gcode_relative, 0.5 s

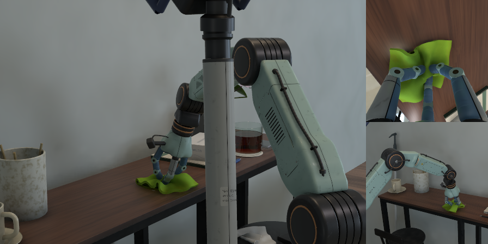R 578 243 1018, 19 29 -94, 98 -7 18, 8, tips 0 -11 143, 11 6 143, -8 8 143. Camera -1041 400 1539, 97 -12 -22, -13 -99 -1

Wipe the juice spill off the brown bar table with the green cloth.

G91 G1 X50.4 Y-6.4 Z-0.4 A0.0 B0.0 C0.0 S0.0
